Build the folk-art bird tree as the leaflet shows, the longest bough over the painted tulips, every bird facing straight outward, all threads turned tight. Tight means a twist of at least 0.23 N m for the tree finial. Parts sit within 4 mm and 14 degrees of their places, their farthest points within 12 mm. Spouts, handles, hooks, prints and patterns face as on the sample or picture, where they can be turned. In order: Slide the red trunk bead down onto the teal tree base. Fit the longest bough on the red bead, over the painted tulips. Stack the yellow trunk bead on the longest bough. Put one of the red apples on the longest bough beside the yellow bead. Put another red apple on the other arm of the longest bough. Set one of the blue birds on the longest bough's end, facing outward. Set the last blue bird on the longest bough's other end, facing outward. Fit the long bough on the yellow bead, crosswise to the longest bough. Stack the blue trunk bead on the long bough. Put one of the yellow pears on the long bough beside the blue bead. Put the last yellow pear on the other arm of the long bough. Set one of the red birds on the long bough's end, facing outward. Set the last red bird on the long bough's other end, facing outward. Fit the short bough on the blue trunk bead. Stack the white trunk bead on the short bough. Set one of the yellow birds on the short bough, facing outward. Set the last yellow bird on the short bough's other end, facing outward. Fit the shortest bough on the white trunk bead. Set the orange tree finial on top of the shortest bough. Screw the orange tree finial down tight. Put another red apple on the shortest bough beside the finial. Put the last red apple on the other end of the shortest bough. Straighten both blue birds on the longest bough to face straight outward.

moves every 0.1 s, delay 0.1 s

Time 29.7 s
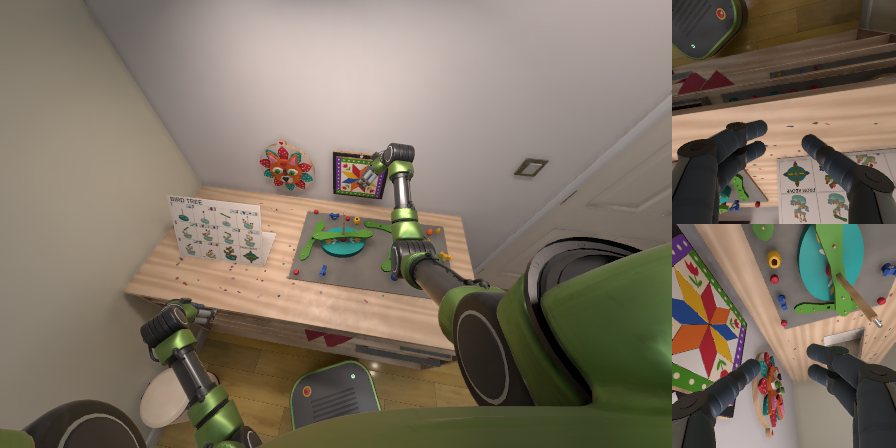C553 R527660427448584515467497406046t500468646i512530646m488531647e551633318 L386702304514594531409500541035t500526646i512475646m488475646e453657216

R500503499e500502501 Le499504501
R500505499e500505502 Le499507501
R500507499e500508502 Le498510502
R500509499e500510501 Le498512502
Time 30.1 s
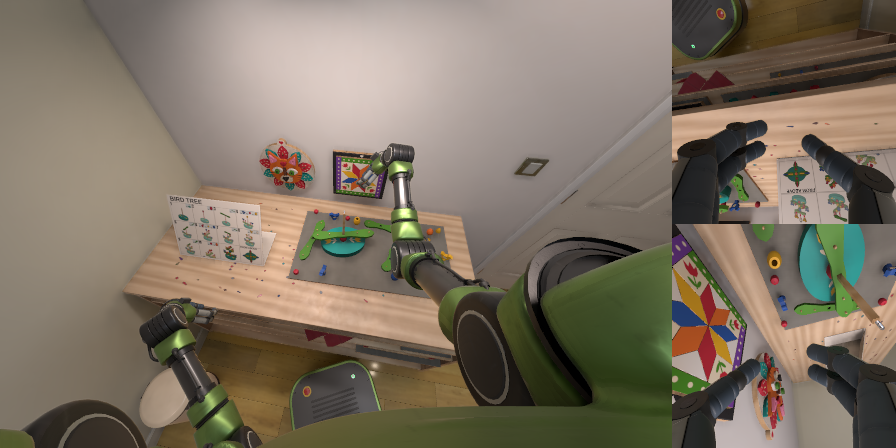C553 R527660427448584515467497406046t500468646i512530646m488531647e551633318 L386701304514594531409500541035t500526646i512475646m488475646e453657216

R500512499e500512501 Le498514502
R500515499e500515501 Le497516503
R500517498e500517501 Le497519503
R500518498e500519501 L500498499e496521504
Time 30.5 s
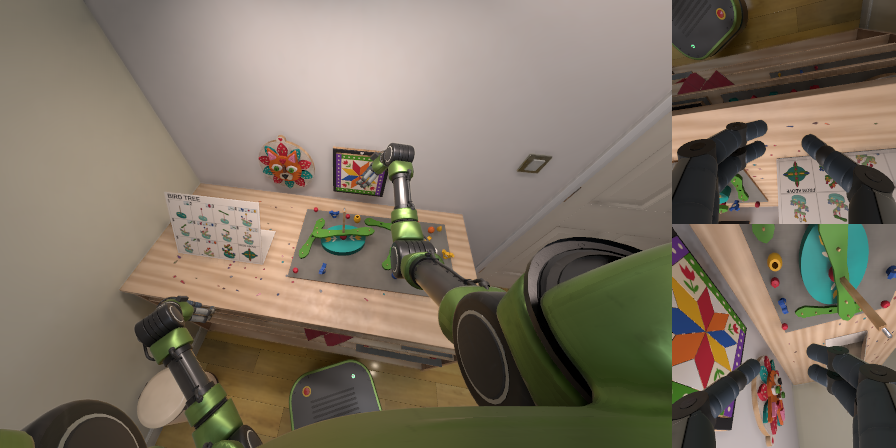C553 R527660427448584515467497406046t500468646i512530646m488531647e551633318 L386696304514594532409500541035t500526646i512475646m488475646e453657216

R500520498e500521501 Le496523505
R500522499e500522501 Le495524505
R500524499e500524501 Le495526506
R500525499e500525501 Le494527507
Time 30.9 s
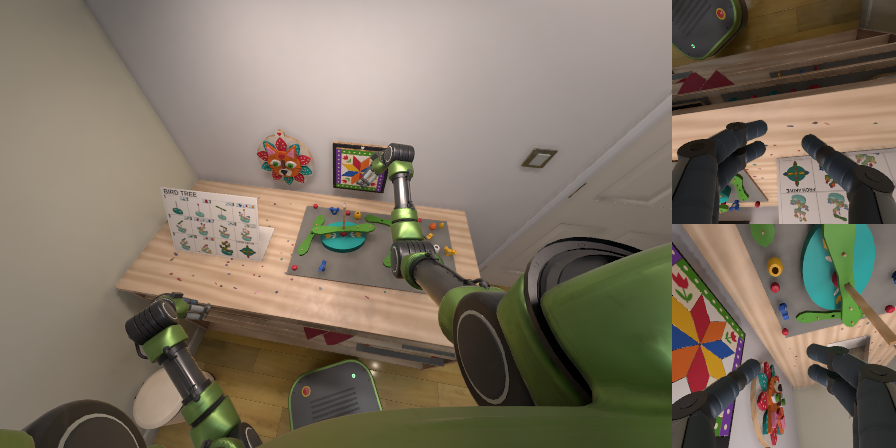C553 R527660427448584515467497406046t500468646i512530646m488531647e551633318 L386688304514594532409500541035t500526646i512475646m488475646e451657217

R500526499e500526501 Le493528508
R500527499e500526501 Le492528508
R500528499e500526501 Le492528509
R500529499e500527501 Le491528509
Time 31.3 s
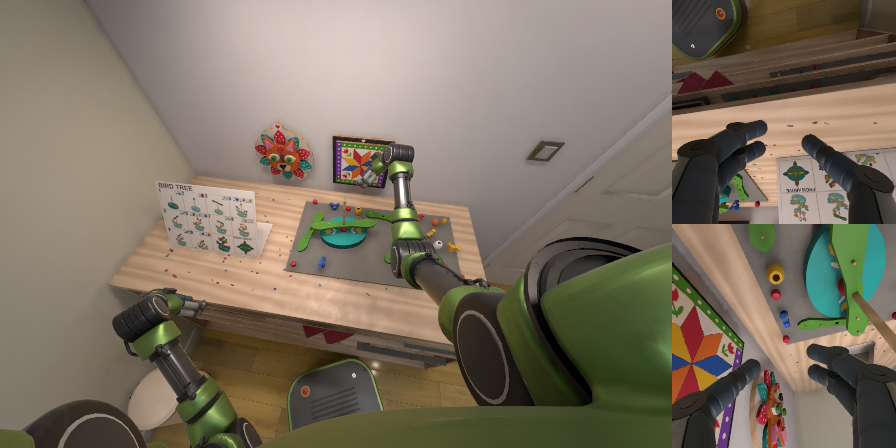C553 R527660427448584515467497406046t500468646i512530646m488531647e551632318 L386678304514594532409500541035t500526646i512475646m488475646e449656220

R500529499e500527500 Le490528510
R500530499e500527500 Le490528511
R500529498e500527500 Le489528512
R500528498e500527501 Le489528512
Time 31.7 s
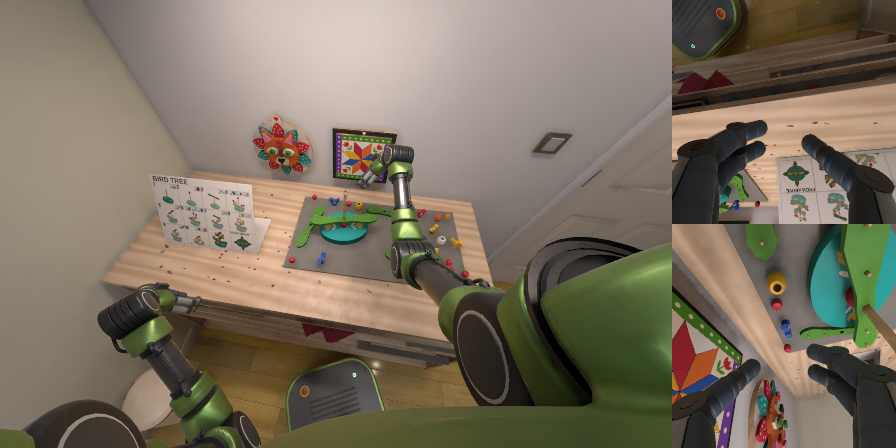C553 R527661427448584515467497406046t500468646i512530646m488531647e551633318 L386671304514594532409500541035t500526646i512475646m488475646e447658223

R500526498e500527501 Le488528513
R500526499e500526501 Le487528514
R501527499e500527501 Le487527515
R501527499e500526501 L500500499e486527515
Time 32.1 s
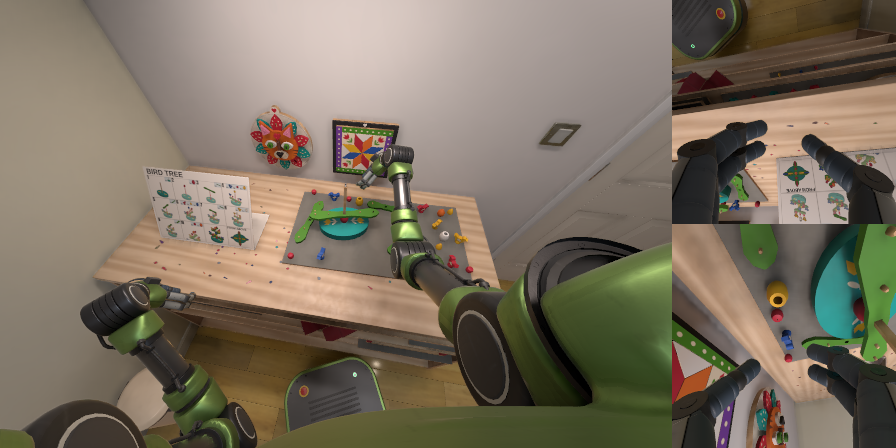C553 R527661427448584515467497406046t500468646i512530646m488531647e551632318 L386660304514594532409500541035t500526646i512475646m488475646e443657227

R500526499e500526501 Le486526516
R500524499e500526501 Le485526516
R500523499e500526502 Le484525517
R500521499e500525502 Le484525518
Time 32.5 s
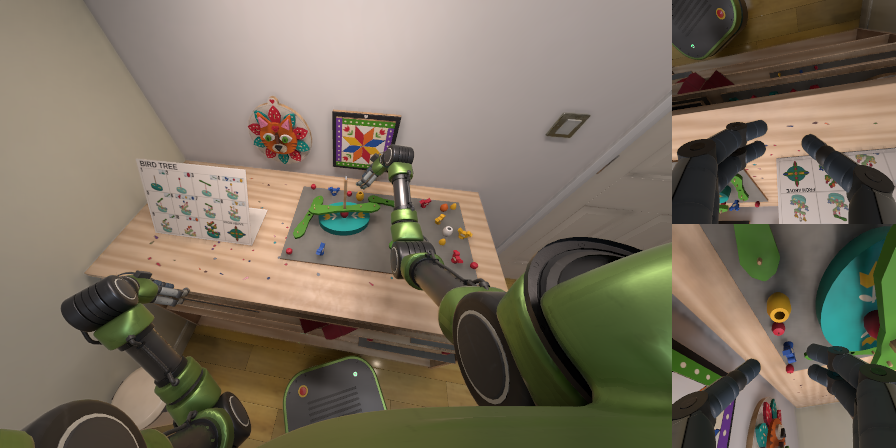C553 R527661427448584515467497406046t500468646i512530646m488531647e551633318 L386653304514594532409500541035t500526646i512475646m488475646e439657231

R500520499e500524502 Le484523518
R500517499e500521502 L500500499e486520516
R500515499e500517502 Le488516514
R500513499e500514501 Le490512511
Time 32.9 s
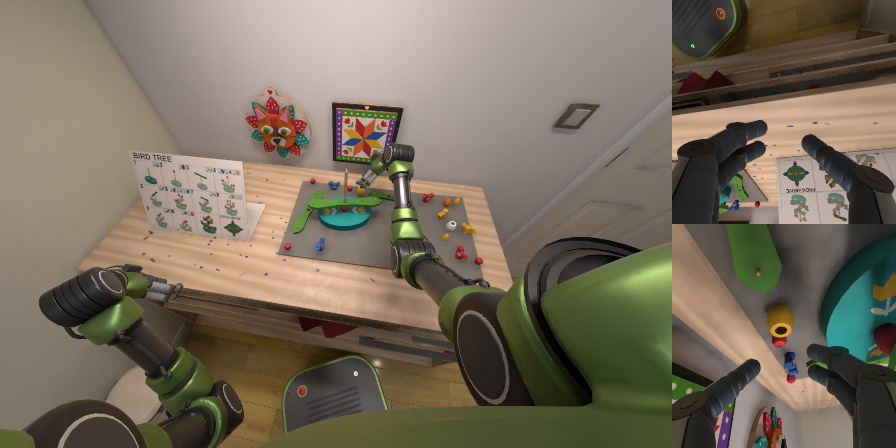C553 R528659427448584515467497406046t500468646i512530646m488531647e551633318 L386645304514594532409500541035t500526646i512475646m488475646e434657236

R500511499e500511501 Le492510509
R500509499e500509501
R500507499e500506501
R500505499e500504501
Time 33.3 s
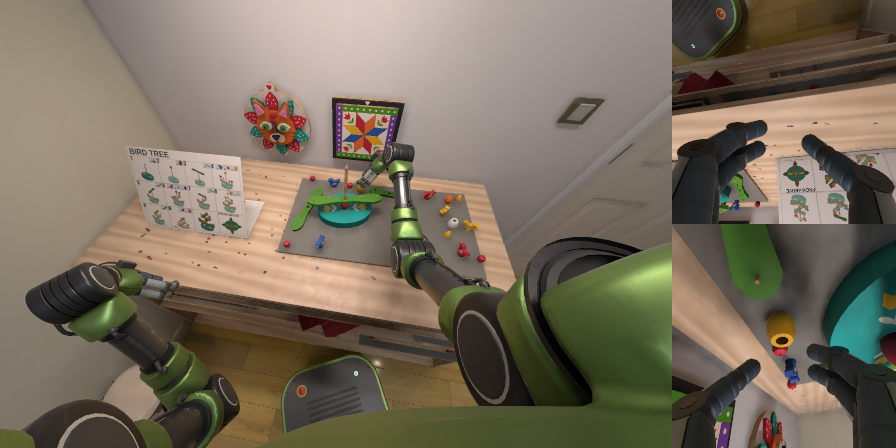C553 R527659427448584515467497406046t500468646i512530646m488531647e551633318 L386641304514594532409500541035t500526646i512475646m488475646e431656239

hold
hold
hold
R501506498
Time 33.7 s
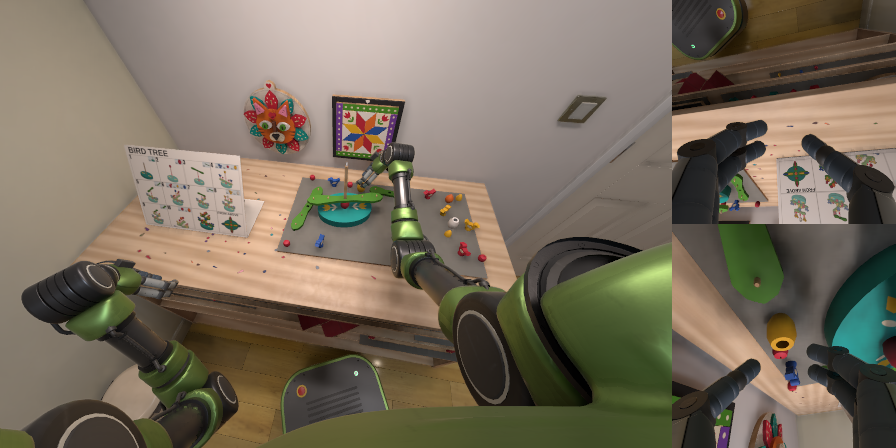C553 R527659427448584515467497406046t500468646i512530646m488531647e551633318 L386641304514594532409500541035t500526646i512475646m488475646e431656239

R501513498
R501521498
R501525499501500500500
R501525499
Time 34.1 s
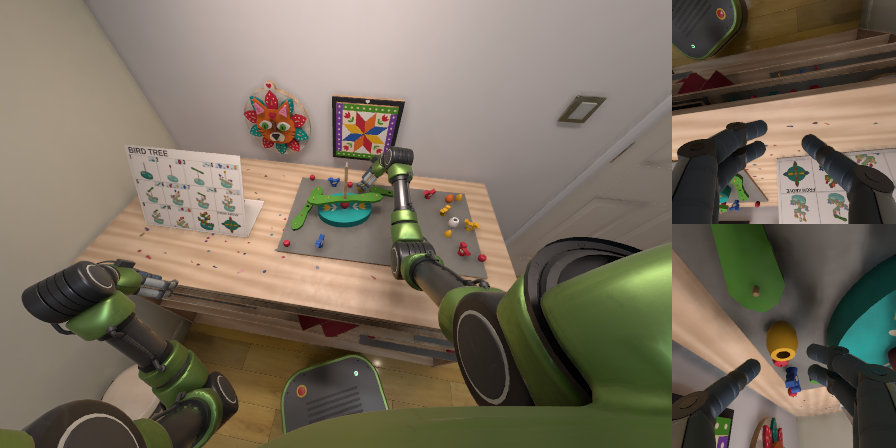C553 R528665427448584515467497406046t500468646i512530646m488531647e551634317 L386641304514594532409500541035t500526646i512475646m488475646e431656239

R501520499t500505500i500497501m500495500
R500512499i500496501
Rt500505500m500494500
Rt500505500i500495500m500494500
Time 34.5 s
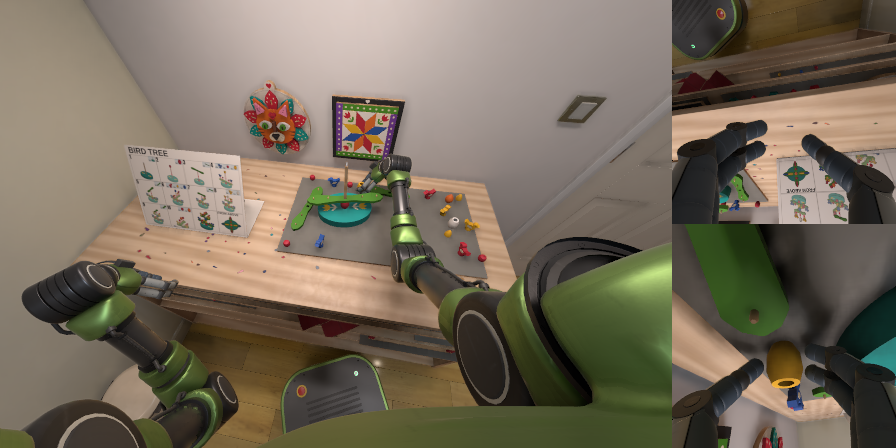C553 R528670427448584516467497406037t500472646i512527647m488526647e551635316 L386641304514594532409500541035t500526646i512475646m488475646e431656239

Rt500505500i500494500m500494500
Rt500505500i500494500m500494500
Rt500501500i500494500m500499500
Rt500501499i500499499m500498499
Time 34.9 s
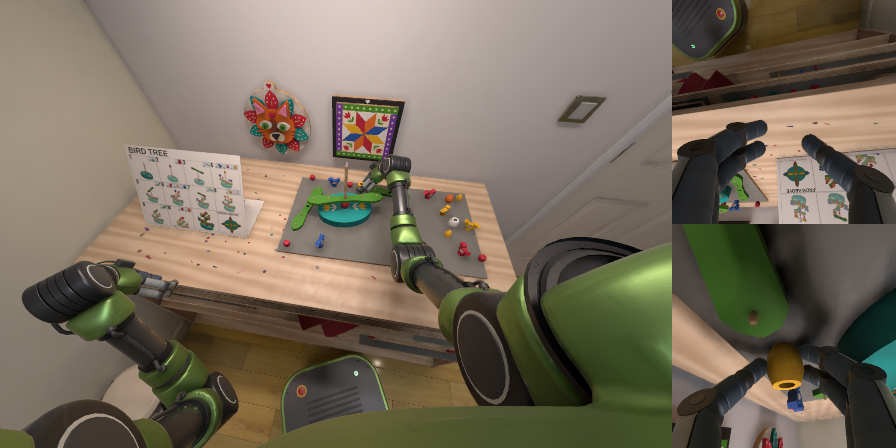C553 R528670427448584516467497406030t500475646i512522647m488523647e551635316 L386641304514594532409500541035t500526646i512475646m488475646e431656239

Rt500505499i500497499m500496499
Rt500509497i500496498m500493498
Ri500495499
hold
